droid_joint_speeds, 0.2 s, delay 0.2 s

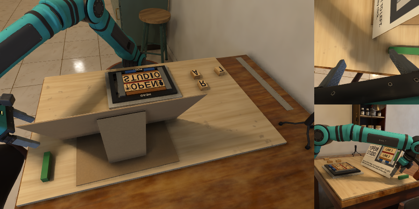R joints 19 33 65 19 106 39, 865 -199 81, -29 42 -86, 83 56 -1, 102. Camera 1215 202 593, -70 -2 -71, -6 100 3

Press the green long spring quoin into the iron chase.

[-0.07, 0.07, -0.08, 0.23, -0.12, 0.37, 0.07]
